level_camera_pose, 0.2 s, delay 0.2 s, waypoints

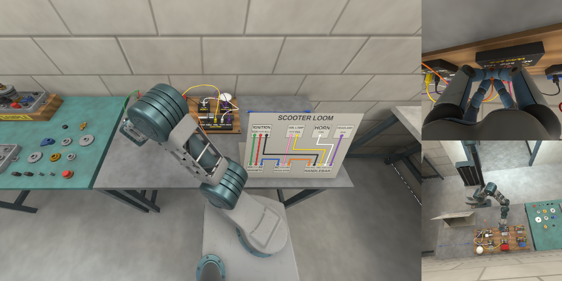R -181 624 546, 20 69 69, -53 -51 67, 10, tips 0 -12 156, 14 0 155, 0 17 157, -15 0 156. Base. Head 2 56. Camera 1536, 0 83 56, 100 0 0
R455656387520569569447449567010t500500500i500500500m500500500r500500500 B500500500 E500500

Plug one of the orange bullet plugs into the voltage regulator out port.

R455659387520570569446449567000t500502499i497500499m500495498r504500498 E499499
